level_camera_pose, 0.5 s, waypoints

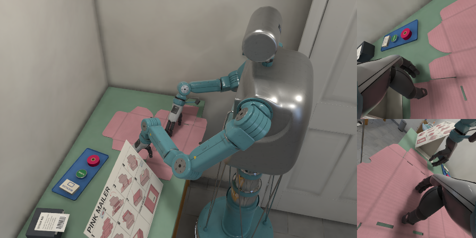R -3 1249 1260, -1 100 0, -53 -1 -85, 80, tips 15 -2 124, 21 95 126, 5 93 125. L -145 1219 1034, 30 95 7, 93 -31 22, 45, tips 15 -17 125, 21 -77 126, 4 -77 125. Base. Camera 2085, 1 68 73, 100 -1 0
R499812565499600500447499415080t500500500i500500500m500500500 L464805508530595507593469522045t500500500i500500500m500500500 B500500500

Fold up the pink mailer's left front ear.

R500814565500600500447500415077t500504500i500498500m499502501 L467811508530595507592469522045
